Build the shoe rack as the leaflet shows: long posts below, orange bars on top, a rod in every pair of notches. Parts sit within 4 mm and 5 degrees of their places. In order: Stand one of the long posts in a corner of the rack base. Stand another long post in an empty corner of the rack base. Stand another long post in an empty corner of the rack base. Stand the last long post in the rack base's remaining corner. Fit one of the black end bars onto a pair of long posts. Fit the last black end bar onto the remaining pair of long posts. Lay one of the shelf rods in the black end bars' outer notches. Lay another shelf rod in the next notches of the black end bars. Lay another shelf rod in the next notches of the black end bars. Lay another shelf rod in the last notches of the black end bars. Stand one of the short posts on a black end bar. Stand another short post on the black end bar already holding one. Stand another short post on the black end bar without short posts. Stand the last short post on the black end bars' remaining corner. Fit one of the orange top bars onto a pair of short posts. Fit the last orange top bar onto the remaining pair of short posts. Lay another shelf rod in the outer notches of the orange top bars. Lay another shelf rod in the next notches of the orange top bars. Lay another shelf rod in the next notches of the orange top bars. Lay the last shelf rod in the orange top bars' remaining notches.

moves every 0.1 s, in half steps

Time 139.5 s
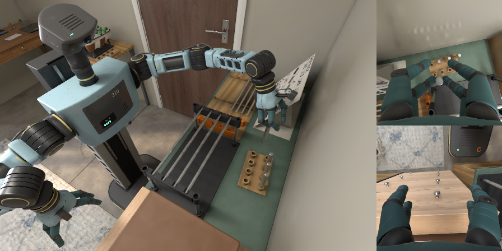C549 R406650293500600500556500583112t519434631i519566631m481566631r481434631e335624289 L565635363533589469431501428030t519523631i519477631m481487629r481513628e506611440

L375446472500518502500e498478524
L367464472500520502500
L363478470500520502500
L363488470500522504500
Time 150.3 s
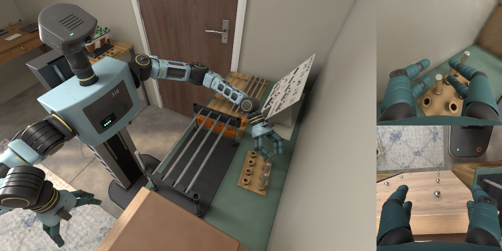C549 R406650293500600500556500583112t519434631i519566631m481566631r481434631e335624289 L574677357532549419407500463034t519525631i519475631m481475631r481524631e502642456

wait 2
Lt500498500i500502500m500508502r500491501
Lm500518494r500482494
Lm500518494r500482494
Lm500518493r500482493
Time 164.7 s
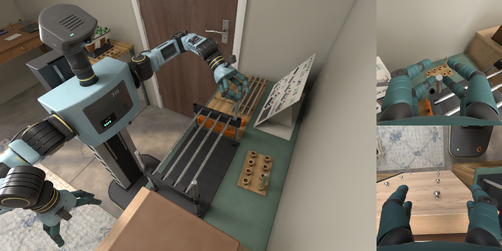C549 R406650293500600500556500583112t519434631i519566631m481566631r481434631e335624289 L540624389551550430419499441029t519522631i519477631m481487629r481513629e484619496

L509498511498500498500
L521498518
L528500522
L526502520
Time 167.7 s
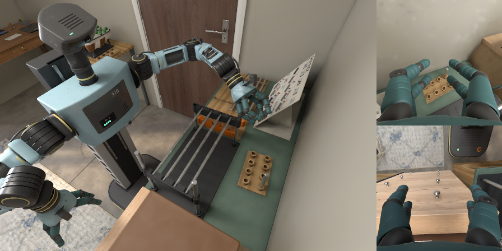C549 R406650293500600500555500583112t519434631i519566631m481566631r481434631e335623289 L554631364552550431421499439034t519525631i519475631m481476631r481524631e500620475

L531566385498496498500e538518395
L531568387498496498500m500499500r500501500e530516395
L530578393
L527590406500496498500
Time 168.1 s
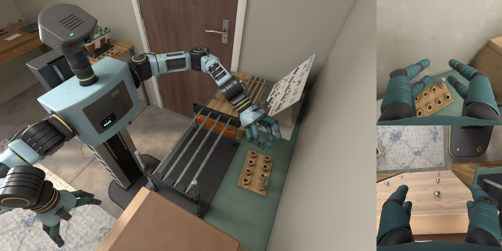C549 R406650293500600500556500583112t519434631i519566631m481566631r481434631e335623289 L560642345553550432422499438034t519525631i519475631m481475631r481525631e505623457

L520606422
L515616441
L509618463
L504606480e494544470
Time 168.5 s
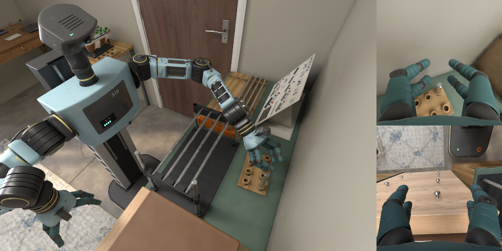C549 R406650293500600500556500583112t519434631i519566631m481566631r481434631e335624289 L563661335554550433422500437034t519525631i519475631m481475631r481525631e506630445

L501572492
L500538500
hold
hold
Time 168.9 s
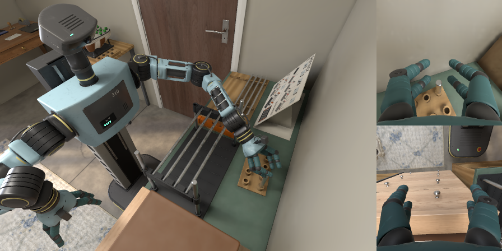C549 R406650293500600500556500583112t519434631i519566631m481566631r481434631e335624289 L563668335555550433422500437034t519525631i519475631m481475631r481525631e505634443

hold
L498498502
L498506502
L500520502
L500532502
L500536502
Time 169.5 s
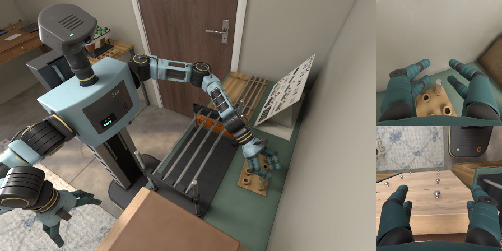C549 R406650293500600500556500583112t519434631i519566631m481566631r481434631e335624289 L563670335555550433422500437034t519525631i519475631m481475631r481525631e505635443

L498534502
L498530502
L498524502
hold
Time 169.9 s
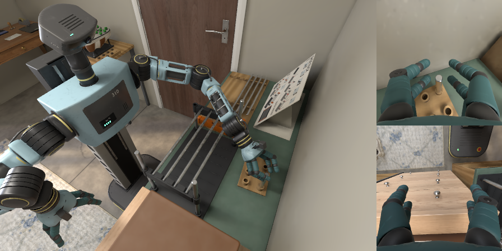C549 R406650293500600500556500583112t519434631i519566631m481566631r481434631e335624289 L563676335555550433422500437034t519525631i519475631m481475631r481525631e504638442

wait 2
L498500502
hold
Lt500493500i500507500m500508500r500492500
Lm500516496r500485497
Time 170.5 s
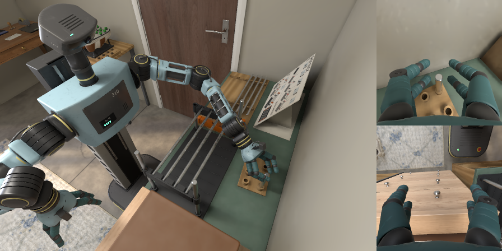C549 R406650293500600500556500583112t519434631i519566631m481566631r481434631e335624289 L563677335555550433422500437031t519524631i519476631m481476631r481524631e504639442

Lm500518494r500482494
Lm500518493r500482493
Lm500517492r500483492
hold
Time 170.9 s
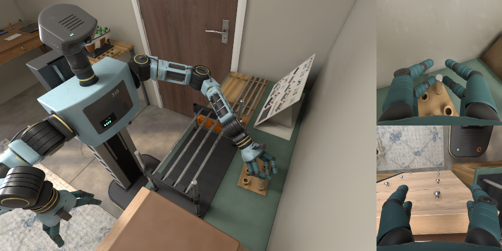C549 R406650293500600500556500583112t519434631i519566631m481566631r481434631e335624289 L563677335555550433422500437020t519518631i519482631m481487628r481514629e504639442

hold
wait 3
L498470502
L498440504
L496400506e511452509
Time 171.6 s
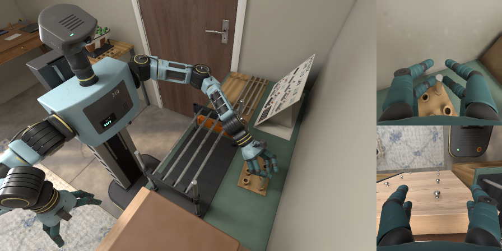C549 R406650293500600500556500583112t519434631i519566631m481566631r481434631e335624289 L563671335555550433422500437020t519518631i519482631m481487628r481513628e505637443

L495376510500502500500e511440515
L487360519500506500500e510432525
L480360530500510500500
L468364547500518500500
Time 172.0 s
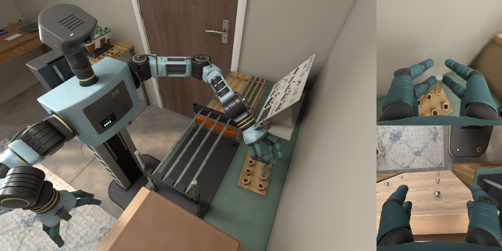C549 R406650293500600500556500583112t519434631i519566631m481566631r481434631e335624289 L561649338553550431420500440020t519518631i519482631m481487628r481513628e506627447

L457374564500524500500
L444390581500532500500
L435410595500538500500
L426432608500542502500
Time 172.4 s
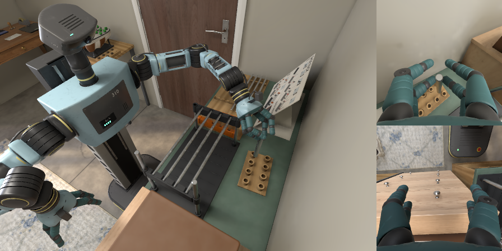C549 R406650293500600500556500583112t519434631i519566631m481566631r481434631e335624289 L552632351540549423411501454020t519518631i519482631m481487628r481513628e505621461

L421452614500546502500e457492614
L417470619500548502500e449494612
L417480621500550500500
L415488621500550502500
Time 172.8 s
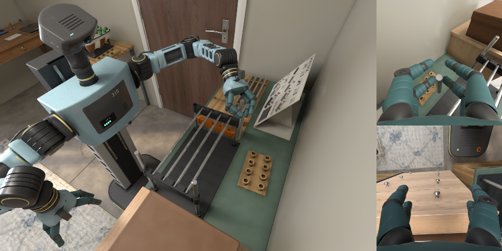C549 R406650293500600500556500583112t519434631i519566631m481566631r481434631e335624289 L540627368522550416403500475020t519518631i519482631m481487628r481513628e496620481

L415492621500550502500
L415494621500550502500
L415494621500550502500
L415494621500552502500
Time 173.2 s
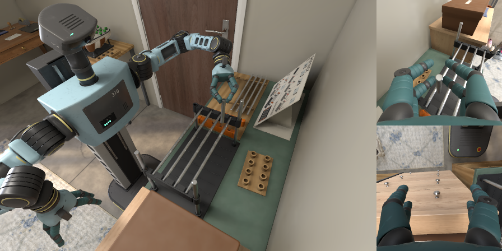C549 R406650293500600500556500583112t519434631i519566631m481566631r481434631e335623289 L523626390495550413400500506020t519518631i519482631m481487628r481513628e484620496

L415494621500552502500
L415494621500552500500
L417494617500550500500
L426494604502544502500
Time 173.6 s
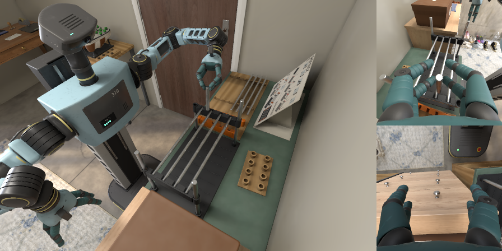C549 R406650293500600500556500583112t519434631i519566631m481566631r481434631e335623289 L509625410472550418406501533020t519518631i519482631m481487628r481513628e472618504

L440494583502536502500
L462496553502524502500
hold
L493500509
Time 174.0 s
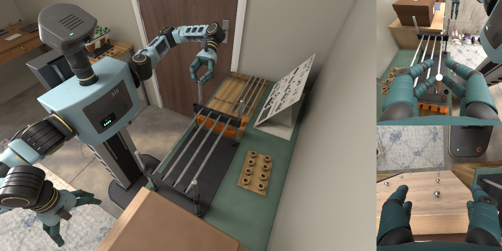C549 R406650293500600500556500583112t519434631i519566631m481566631r481434631e335623289 L503624418462550422410500544020t519518631i519482631m481487628r481513628e466617507

L496500502
hold
hold
L485500507e490504505
L473500512e475506512
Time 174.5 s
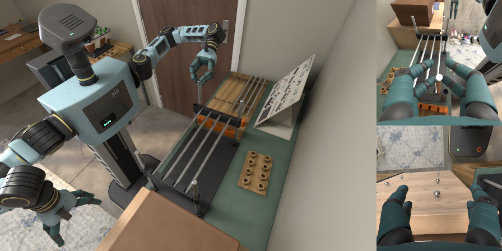C549 R406650293500600500556500583112t519434631i519566631m481566631r481434631e335623289 L503624418461550423411500545020t519518631i519482631m481487628r481513628e466617507

L465502517
L467504517
L477508512500502500500
L487510507
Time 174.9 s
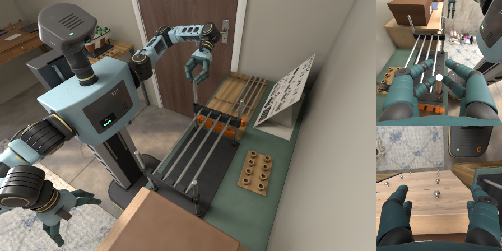C549 R406650293500600500556500583112t519434631i519566631m481566631r481434631e335623289 L497625421461550423411500545020t519518631i519482631m481487628r481513628e461618509

L494514502
L496518502
L496524502
L496528502
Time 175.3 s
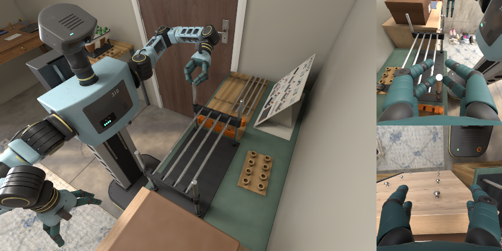C549 R406650293500600500556500583112t519434631i519566631m481566631r481434631e335623289 L497628421460550423411500546020t519518631i519482631m481487628r481513628e460618510

L498528500
L498526500
L498520500
L498512502
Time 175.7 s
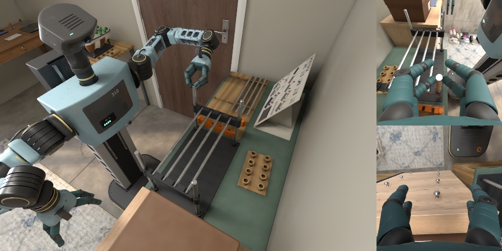C549 R406650293500600500556500583112t519434631i519566631m481566631r481434631e335623289 L497633421460550423411500546020t519518631i519482631m481487628r481513628e459617510

hold
hold
L498500500
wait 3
Lm500512495r500488495
Lm500504498r500496498
Lt500501500i500499500m500499500r500501500
Lt500504500i500496500m500497500r500503500
hold
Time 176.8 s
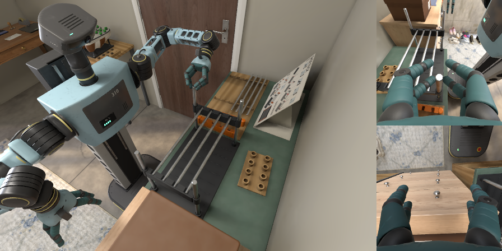C549 R406650293500600500556500583112t519434631i519566631m481566631r481434631e335623289 L497633421460550423411500546022t519519631i519481631m481485629r481515629e459617510

Lr500502500
L498494500i500498500m500498500
L498472502m500496501r500503501
L500448502500502498500m500495502r500504502
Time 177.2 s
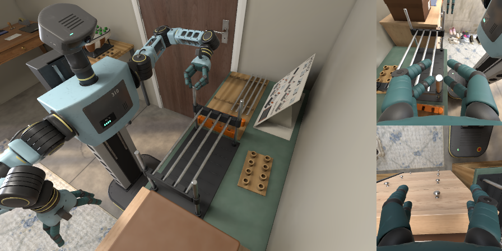C549 R406650293500600500556500583112t519434631i519566631m481566631r481434631e335623289 L497633421460550423411500546028t519522631i519478631m481483629r481517629e459617510

L506434502501512490500r500505502
L512438501505524482500
L516456501506532475500m500498501
L518474501506536473500
